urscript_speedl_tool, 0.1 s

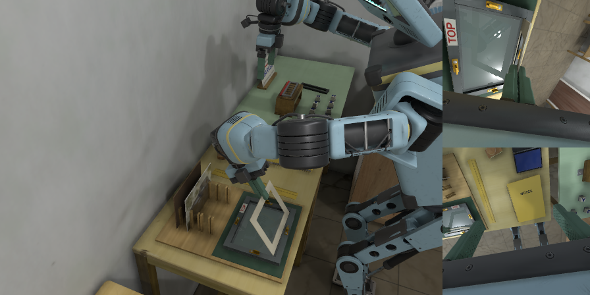R 149 491 1105, 0 100 0, 37 0 93, 110. L 123 724 749, 51 82 -26, 76 -57 -30, 1. Base. Camera 1588, 0 59 80, 100 0 0

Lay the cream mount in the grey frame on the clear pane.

speedl(in_tool([0.000, 0.000, 0.000, 0.00, 0.00, 0.00]), a=5) # right
rq_move(0) # right
speedl(in_tool([-0.014, -0.001, 0.018, -0.03, 0.16, -0.06]), a=5) # left
rq_move(255) # left
set_base([0.000, 0.000, 0.00])
